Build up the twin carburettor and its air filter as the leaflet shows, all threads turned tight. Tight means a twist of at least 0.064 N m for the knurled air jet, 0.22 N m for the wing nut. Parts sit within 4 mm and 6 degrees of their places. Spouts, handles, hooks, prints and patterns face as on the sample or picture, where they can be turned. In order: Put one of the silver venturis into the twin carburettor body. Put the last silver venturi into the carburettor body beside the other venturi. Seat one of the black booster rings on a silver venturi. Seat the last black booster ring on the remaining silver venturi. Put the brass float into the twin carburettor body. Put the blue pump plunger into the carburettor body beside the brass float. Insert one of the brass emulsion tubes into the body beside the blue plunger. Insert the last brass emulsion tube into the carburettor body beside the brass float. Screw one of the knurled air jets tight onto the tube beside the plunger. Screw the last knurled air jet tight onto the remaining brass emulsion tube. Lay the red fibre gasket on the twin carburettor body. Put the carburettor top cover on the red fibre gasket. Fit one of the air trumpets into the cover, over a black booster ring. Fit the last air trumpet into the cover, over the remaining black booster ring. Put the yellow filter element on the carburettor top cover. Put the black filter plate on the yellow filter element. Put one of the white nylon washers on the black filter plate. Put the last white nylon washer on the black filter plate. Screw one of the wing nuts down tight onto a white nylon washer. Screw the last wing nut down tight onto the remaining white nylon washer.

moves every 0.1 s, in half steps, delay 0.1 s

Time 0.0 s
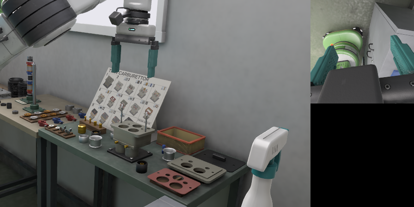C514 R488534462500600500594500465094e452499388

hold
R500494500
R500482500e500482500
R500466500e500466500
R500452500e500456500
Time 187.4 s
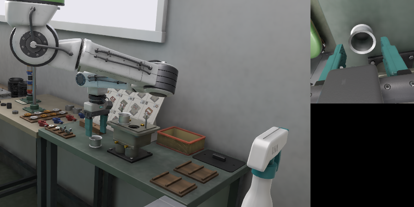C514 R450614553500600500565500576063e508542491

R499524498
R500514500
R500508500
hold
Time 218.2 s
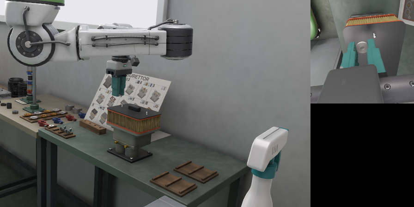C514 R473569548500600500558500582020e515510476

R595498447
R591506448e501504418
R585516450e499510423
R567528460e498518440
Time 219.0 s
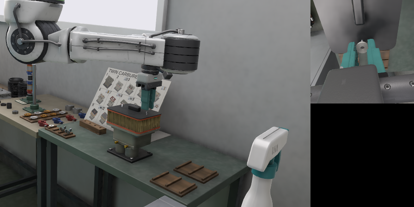C514 R500577533500600500558500582020e517516449

Re500500500
hold
hold
hold
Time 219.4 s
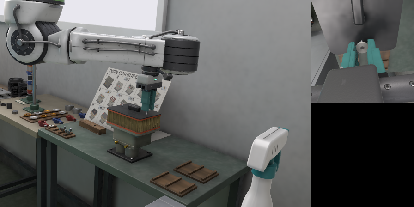C514 R500577533500600500558500582020e517517448

R498500501
R498504501
R497508499
R499508498
R499508498
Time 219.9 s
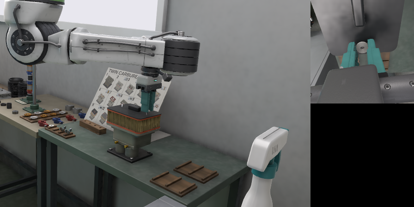C514 R500579533500600500558500582020e517518448

R500510500
R500510500
R500508500
R500506500
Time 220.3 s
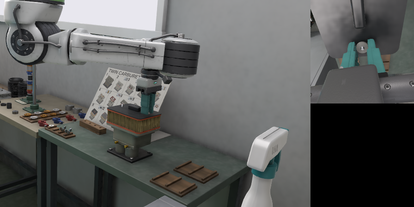C514 R500581533500600500558500582020e517519448

R500504500
hold
hold
R500500500500500500510
R500500500500500500507
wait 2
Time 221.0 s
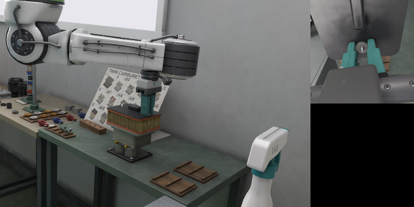C514 R500582533500600500558500582020e517520448

hold
hold
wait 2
R498472501500500500503
R491446505
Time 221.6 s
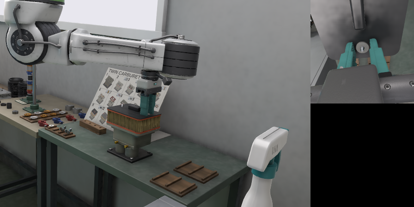C514 R500582533500600500558500582027e517520448

R468434518500498500500e501454525
R444442530500492500500
R423460543500482500500
R411482551500474500500
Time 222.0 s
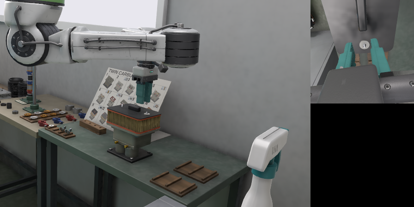C514 R494570536500600500556500583030e517512453

R406500555500466500500e497496589
R405504553500460500500e490498595
R407510552500456500500e486502595
R408516554501452502500
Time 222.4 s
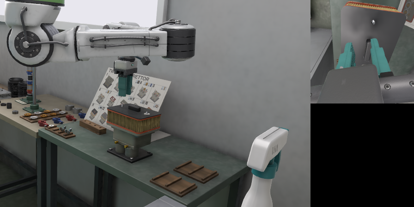C514 R472568549501600500531500595030e515510477

R409524552501450502500
R411528551500448500500
R413536550500448500500
R415542550500450500500e461522588
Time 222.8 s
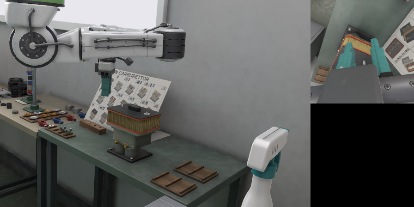C514 R453574560500600500495500600030e509515498

R416546547500452500500
R416546547500452500500
R414546548501452502500
R414546548503454501500e441528573
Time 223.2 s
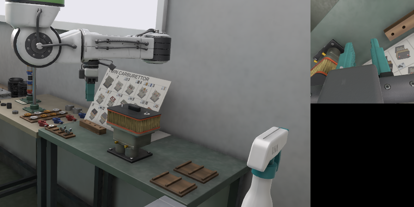C514 R435584570500600499460501591030e498521516

R416546547502458499500e436524570
R417544549502460499500e431524568
R417546549501464502500e429526562
R416546547501468502500
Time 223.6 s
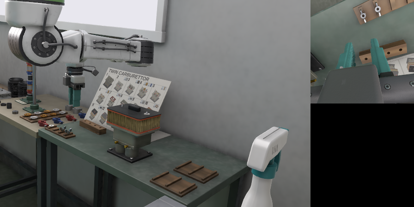C514 R420592579501600500436501577030e487525527

R416544547502476499500
R418546547502482499500
R425552542
R436558537e428530531
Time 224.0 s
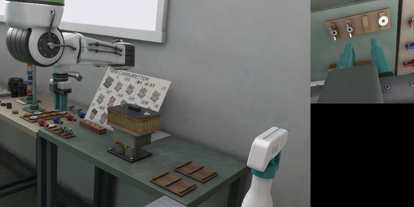C514 R402602589501600500422501563030e470531539

R459556523e451526518
R482550510
R499532503
R501514502
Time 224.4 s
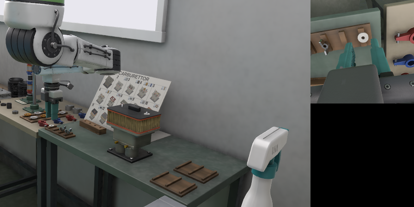C514 R393615594500600500422500562030e459539543

hold
hold
hold
R499512498
R499524498
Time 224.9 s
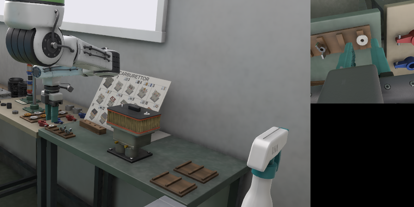C514 R393616595500600500422500563030e459539543

R499528498
R500524500
R499516498
R500508500
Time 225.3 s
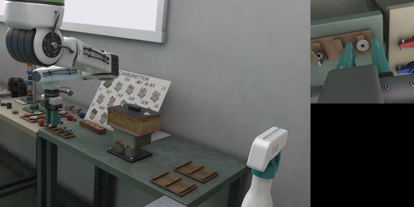C514 R393621594500600500422500563030e458542542

hold
hold
hold
R500498500500500500483
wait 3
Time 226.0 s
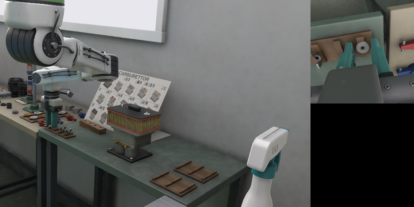C514 R393622594500600500422500563030e458543542

hold
hold
hold
hold
R501486497
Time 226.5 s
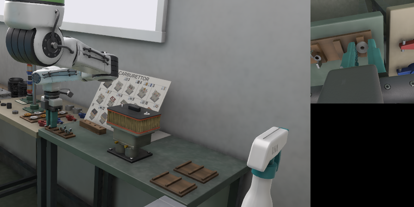C514 R393622594500600500422500563021e458543542

R503460497500500500490
R520438490e532462496
R547432477e558454484
R571436465e576458470
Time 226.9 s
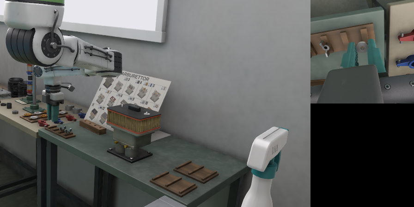C514 R396613593500600501422500563021e461539542

R580442460e584464459
R584446459e582466453
R585448458e578468448
R587448458e576464442
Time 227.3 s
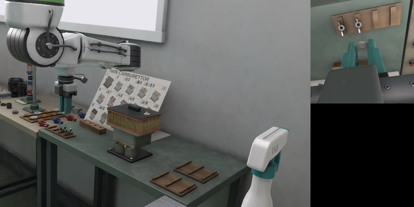C514 R412601585500600501422499563021e478531534

R585448458
R585448458
R585448458
R585448458e559460429
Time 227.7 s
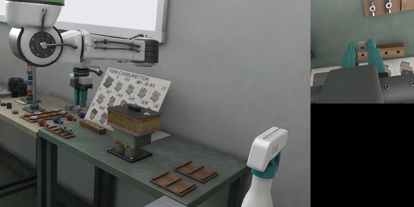C514 R431590576500600501422500563021e493523521

R585448458
R585446458
R585446458
R585450458e539466418
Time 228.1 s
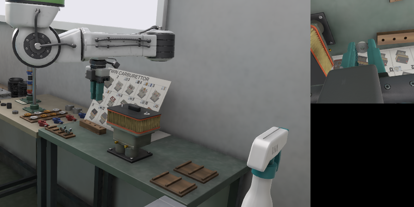C514 R451578566500600501422500563021e507514500

R587454458e533466418
R587468458e529476418
R585492458
R569514466
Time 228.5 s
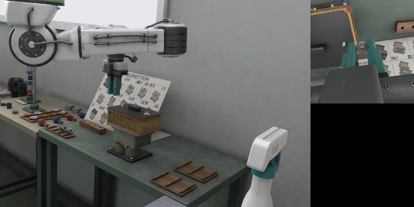C514 R470571557500600500422500562021e514510483

R540536479
R515538493
R504524499
hold
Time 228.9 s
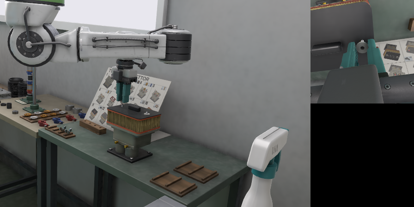C514 R475578554500600500422500562021e515515478

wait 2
R500502500
R497506499
R497508499
R497508499
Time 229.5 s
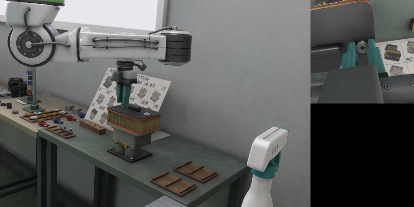C514 R475578554500600500422500563021e515515478

R500508500
R500508500
R500508500
R500508500
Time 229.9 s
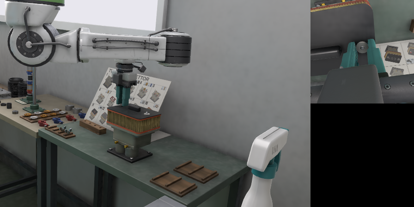C514 R475580554500600500422500563021e515516478

R500506500
hold
hold
hold
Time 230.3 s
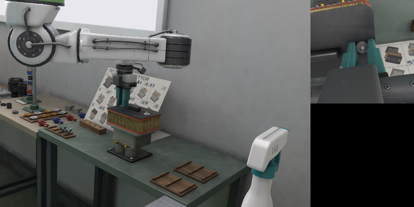C514 R475582554500600500422500563021e515517478

R500500500500500500510
R500500500500500500506
hold
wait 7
R496470501
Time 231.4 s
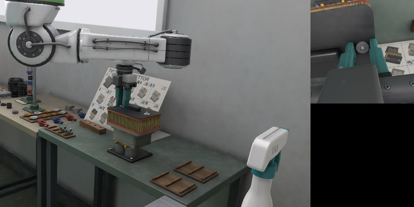C514 R475582554500600500422500563027e515517479

R489444504e496458508
R459442517500502500500
R427460529500504500500
R409494537500508500500
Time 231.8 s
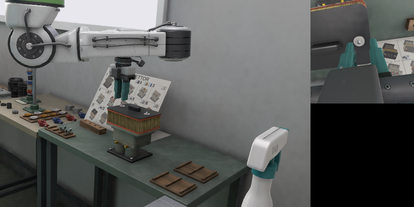C514 R471573556500600500422500563027e514511481

R407528538500512500500
R408550540500514500500e466524586
R410556539500514500500
R411558536500514500500
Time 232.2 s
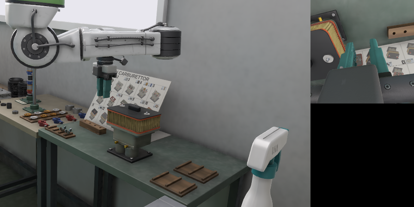C514 R450578565501600500428500570027e506515503

R411558536500514500500
R411556536501514502500
R411556536501514502500e441542571
R411556536502512499500e436538568
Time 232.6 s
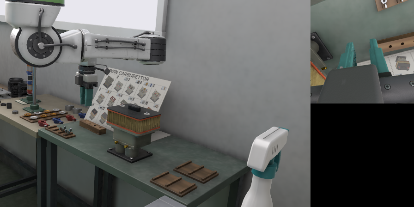C514 R433589572500600499435501576027e498522516

R411558536502508499500e431536566
R418564534500506500500
R432564530
R455562518
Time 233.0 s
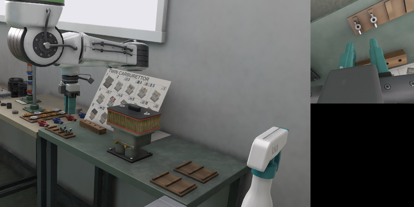C514 R415602580501600499441501580027e483530530

R482554508503500501500
R496534501
R500514500
hold
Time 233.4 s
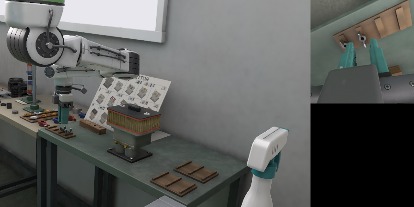C514 R409613582500600500441500581027e477538533

hold
hold
R499516498
R497532499
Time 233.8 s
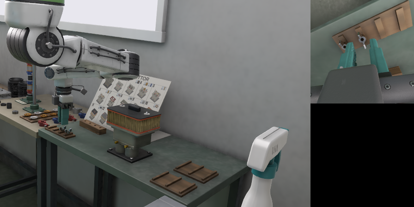C514 R409614582500600500441500581027e477538533

R497536499e490514503
R500530500
R502520499
R499508498
